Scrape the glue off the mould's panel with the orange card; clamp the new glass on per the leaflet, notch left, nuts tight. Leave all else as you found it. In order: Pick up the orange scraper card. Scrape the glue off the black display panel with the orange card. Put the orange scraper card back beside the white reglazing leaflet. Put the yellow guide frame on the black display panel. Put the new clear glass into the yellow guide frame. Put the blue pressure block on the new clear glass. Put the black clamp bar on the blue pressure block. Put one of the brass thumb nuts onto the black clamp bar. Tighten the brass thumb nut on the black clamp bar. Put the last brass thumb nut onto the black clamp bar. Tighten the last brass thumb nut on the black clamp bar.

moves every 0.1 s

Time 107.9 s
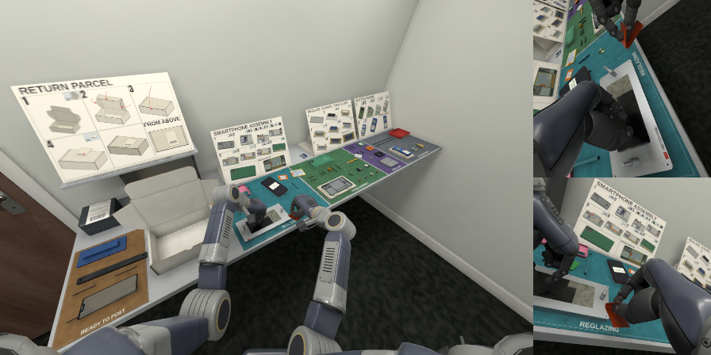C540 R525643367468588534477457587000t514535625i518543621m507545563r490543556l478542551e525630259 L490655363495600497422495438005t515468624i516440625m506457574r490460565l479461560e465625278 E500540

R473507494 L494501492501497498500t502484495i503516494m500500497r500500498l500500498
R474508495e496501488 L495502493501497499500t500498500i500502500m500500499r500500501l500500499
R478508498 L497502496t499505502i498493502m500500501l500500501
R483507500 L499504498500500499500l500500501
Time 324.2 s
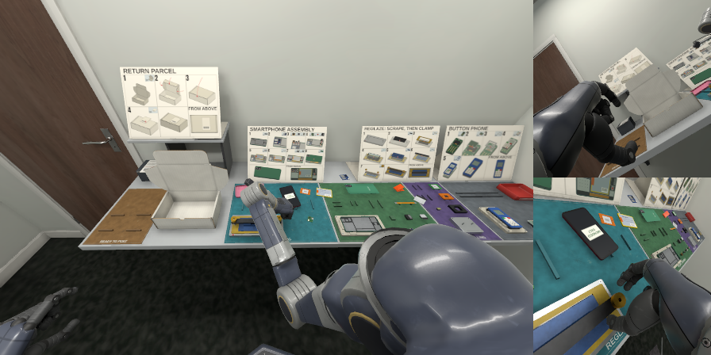C540 R513650365500600500586500551050t515514624i524579625m507579625r490541564l478540558e521632287 L390622281512557581492582443042t515492618i515414619m507456574r490460566l479461560e450637216 E470540

Rl500500501
Rr500499501l500500501
Rt500501500r500499501
Rr500499501
R502499500l501499501
R507500503
R512500507
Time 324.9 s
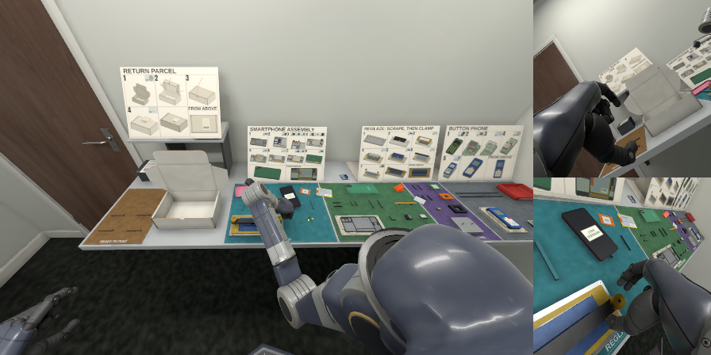C540 R515650366500600500586500551049t515514624i524579625m507579625r490540566l479539560e522632287 L390622281512557581492582443042t515492618i515414619m507456574r490460566l479461560e450637216 E470540

R510500510
R506500512
R506500512
R508500510t502506500
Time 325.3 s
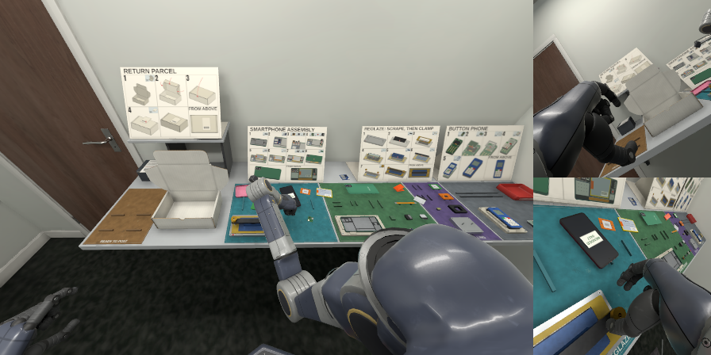C540 R518650371500600500586500551056t514508624i524579625m507579625r490540566l479539560e521631290 L390622281512557581492582443042t515492618i515414619m507456574r490460566l479461560e450637217 E470540

R511500506t501509500
R513500502t499511499
R514500497t497512499
R512500493t495510499
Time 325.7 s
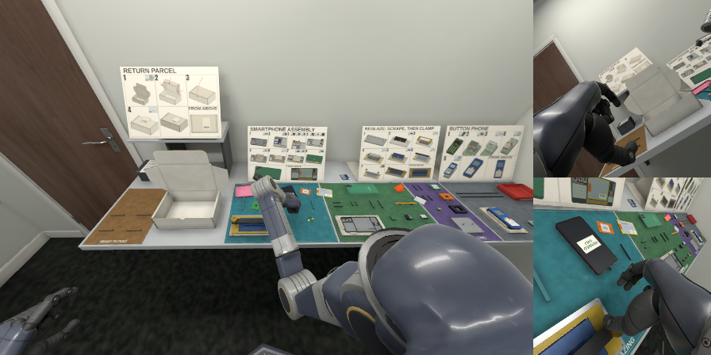C540 R521650372500600501586500551051t522513624i524579625m507579625r490540566l479539560e522631290 L390622281512557581492582443042t515492618i515414619m507456574r490460566l479461560e450637216 E470540

R510500488t491508499
R505500486t489502500
R499501486t490496500
R494501488t493493501
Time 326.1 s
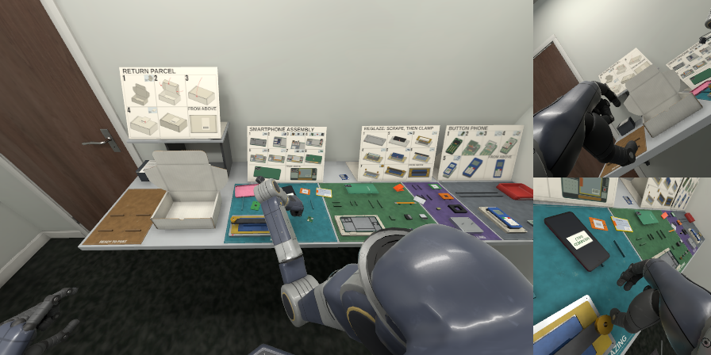C540 R523650368500600500586500551041t513523623i524579625m507579625r490540566l479539560e524633287 L390622281512557581492582443042t515492618i515414619m507456574r490460566l479461560e449637216 E470540

R490500493t497493501
R488500497t500492501
R489500502t503493500
R491500505t505494500
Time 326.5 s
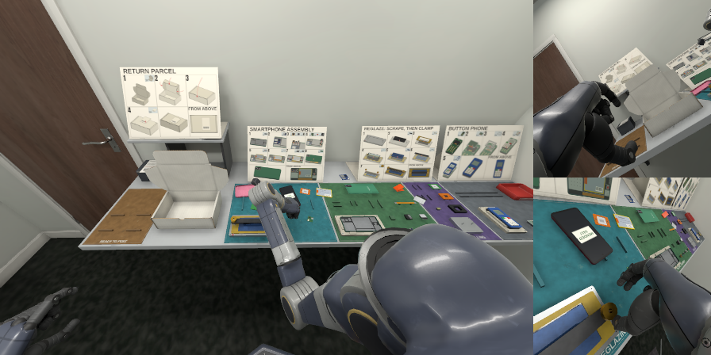C540 R519650366500600500586500551048t507515624i524579625m507579625r490540566l479539560e523633287 L390622281512557581492582443042t515492618i515414619m507456574r490460566l479461560e449637217 E470540

R494499509t508496501
R497499511t509499501
R502499511t510503501
R507499510t508506500
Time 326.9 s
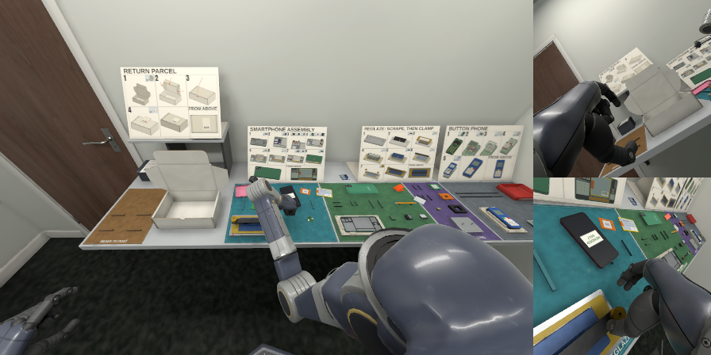C540 R517650370500600500586500551057t514507624i524579625m507579625r490540566l479539560e521631290 L390622281512557581492582443042t515492618i515414619m507456574r490460566l479461560e450637217 E470540

R511500507t505508500
R513500502500501500500t502509500
R513499497t498507500
R512499493t495507500
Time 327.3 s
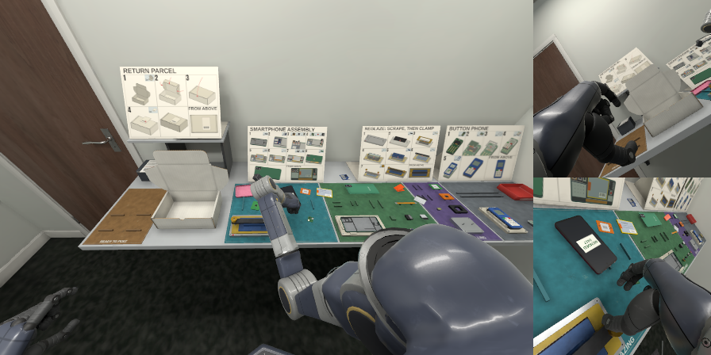C540 R521650372500600500586500551051t524513624i524579625m507579625r490540566l479539560e522631290 L390622281512557581492582443042t515492618i515414619m507456574r490460566l479461560e450637216 E470540

R509500489t493506500
R506501486
R501501486t489497500
R495501487t487492500
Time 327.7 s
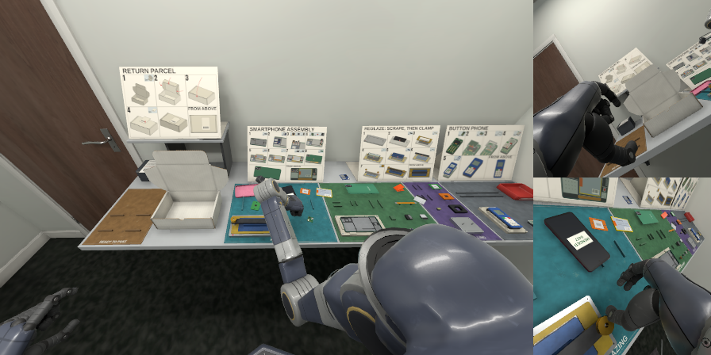C540 R523650368500600500587500550038t521526623i524579625m507579625r490540566l479539560e523633287 L390622281512557581492582443042t515492618i515414619m507456574r490460566l479461560e449637216 E470540

R490501491t489488500
R487501496t493486501
R487501501t498486501
R489500505t503489501
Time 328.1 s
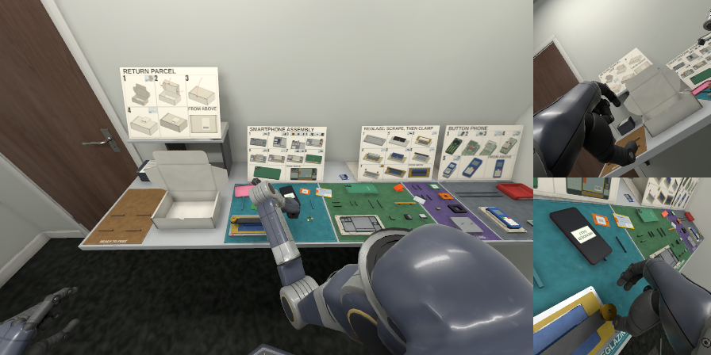C540 R519650367500600500586500550049t506515624i524579625m507579625r490540566l479539560e523633287 L390622281512557581492582443042t515492618i515414619m507456574r490460566l479461560e449637217 E470540

R493500509t506493500
R498499510t507498500
R503499510t506501501
R507500508t505504501
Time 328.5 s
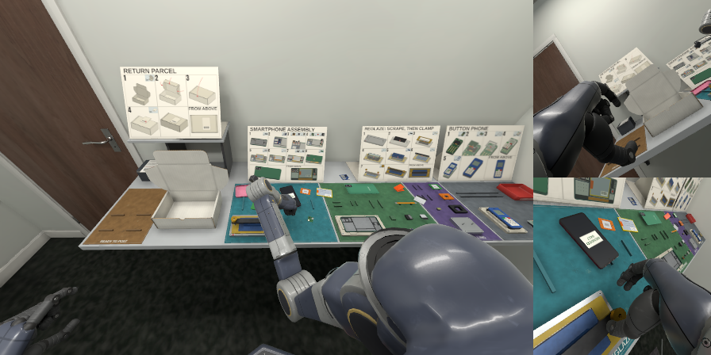C540 R518650371500600500586500551058t513505624i524579625m507579625r490540566l479539560e521631290 L390622281512557581492582443042t515492618i515414619m507456574r490460566l479461560e450637216 E470540

R510500505t504507501
R512500502t503511500
R513500498t500513500
R513500494t496514500
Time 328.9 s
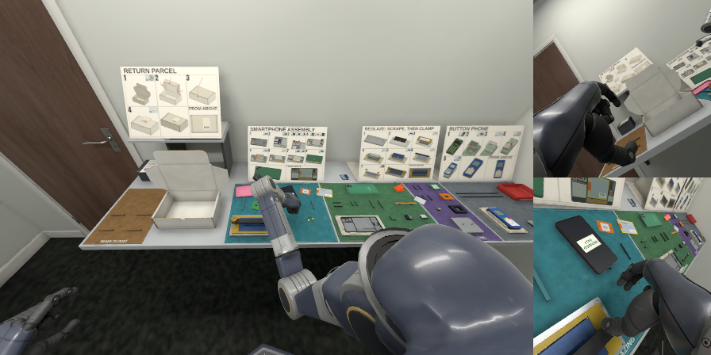C540 R521650372500600500586500551055t522509624i524579625m507579625r490540566l479539560e522631290 L390622281512557581492582443042t515492618i515414619m507456574r490460566l479461560e450637216 E470540

Rt493511499
R506500495
Rt489503499
Rt490499500
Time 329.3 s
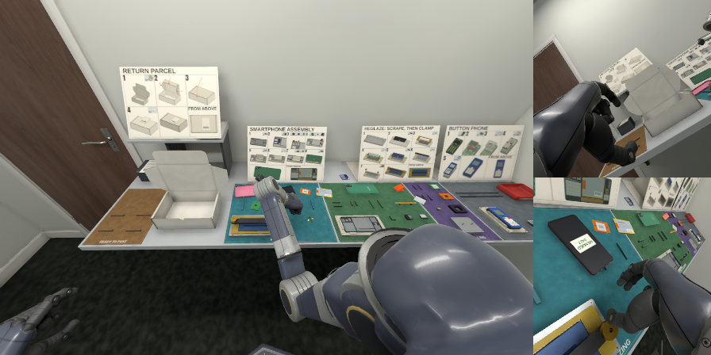C540 R523650371500600500586500550042t518522623i524579625m507579625r490540566l479539560e523632289 L390622281512557581492582443042t515492618i515414619m507456574r490460566l479461560e450637216 E470540

R500501497t491496500
R501501494t493494501
R501501490t495493501
R499501487t497491501
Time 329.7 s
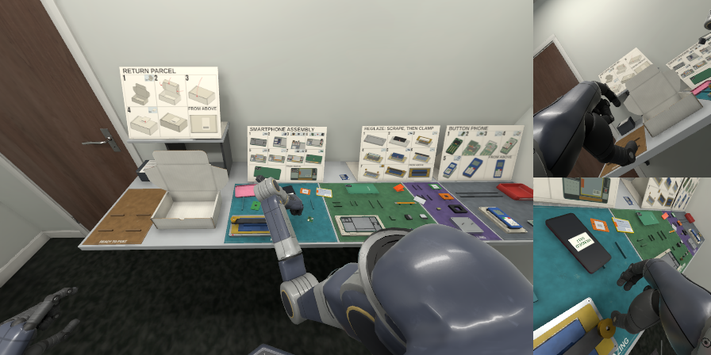C540 R524650369500600500586500550042t511522624i524579625m507579625r490540566l479539560e523632288 L390622281512557581492582443042t515492618i515414619m507456574r490460566l479461560e450637216 E470540

R495501487t499490500
R491500491t502490500
R488500496t503491500
R488500500t505495501
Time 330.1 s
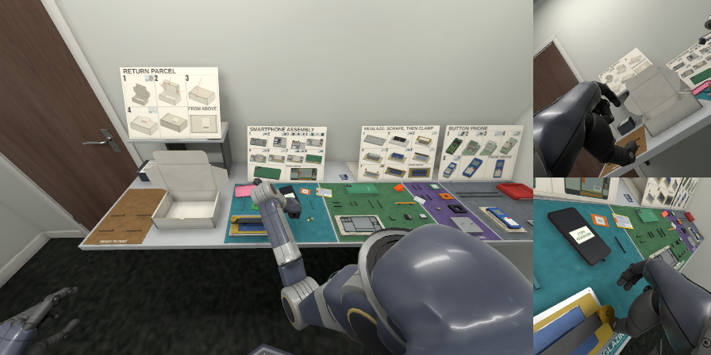C540 R520650366500600500586500551052t509512624i524579625m507579625r490540566l479539560e523633287 L390622281512557581492582443042t515492618i515414619m507456574r490460566l479461560e449637217 E470540

R490500504t506497501
R494500508t506500501
R498499510t505503500
R502499509t503505500
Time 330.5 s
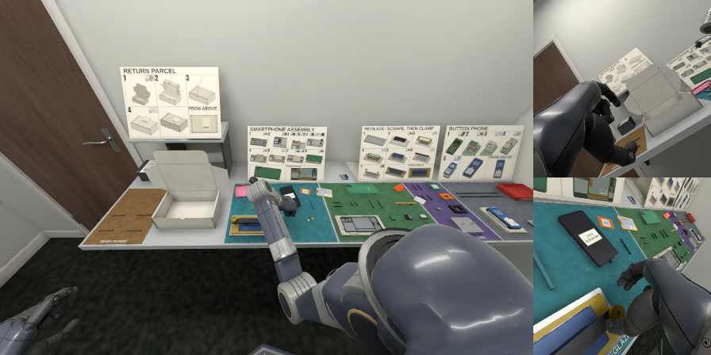C540 R517650369500600500586500551056t516508625i524579625m507579625r490540566l479539560e522631289 L390622281512557581492582443042t515492618i515414619m507456574r490460566l479461560e450637216 E470540

R506499508t502506500
R510500506t500507500
R512500503t498507500
R513500498t497508499
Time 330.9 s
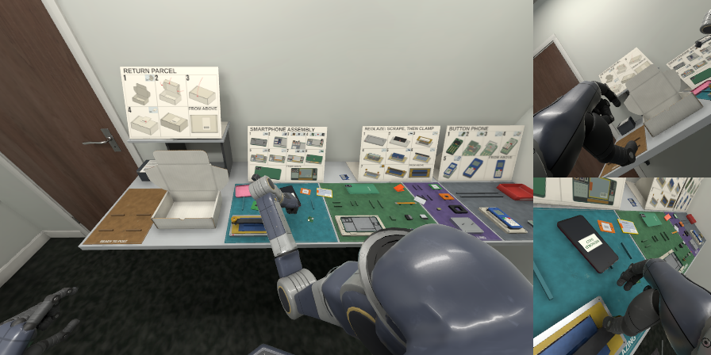C540 R520650372500600500586500551054t520509625i524579625m507579625r490540566l479539560e522631291 L390622281512557581492582443042t515492618i515414619m507456574r490460566l479461560e450637216 E470540

R513500493t495509499
R510500489t491508499
R507501486t489504500
R501501485t487498500
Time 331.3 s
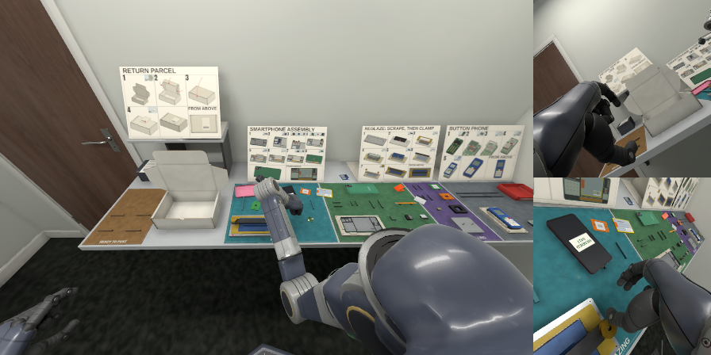C540 R524650369500600500587500550040t519523623i524579625m507579625r490540566l479539560e523632288 L390622281512557581492582443042t515492618i515414619m507456574r490460566l479461560e450637216 E470540

R495501487t490494500
R490501491t494491500
R488501496t498491501
R489500500t501492501
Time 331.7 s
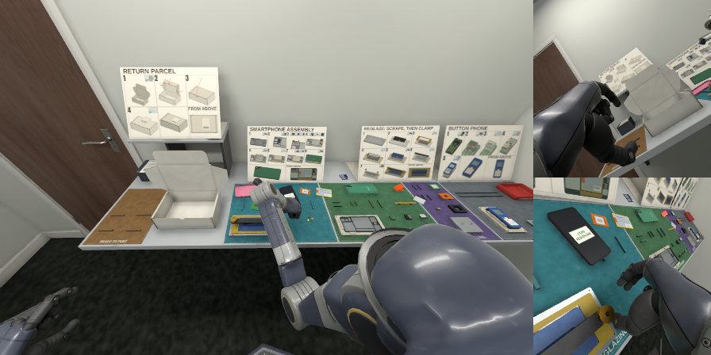C540 R521651366500600500586500550045t508518623i524579625m507579625r490540566l479539560e524633286 L390622281512557581492582443042t515492618i515414619m507456574r490460566l479461560e450637217 E470540

R490500504t504493501
R492500508t507495501
R496499511t509497501
R501499511t510501501
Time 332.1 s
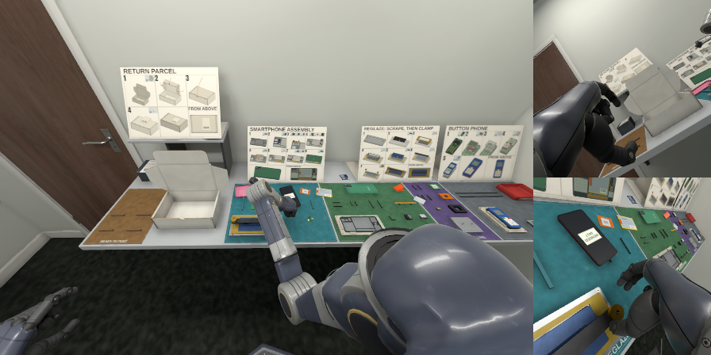C540 R517651369500600500586500551056t509507624i524579625m507579625r490540566l479539560e522632289 L390622281512557581492582443042t515492618i515414619m507456574r490460566l479461560e450637217 E470540

R506499510t509505500
R510500507t506508500
R513500503t503509500
R513499498t499508500
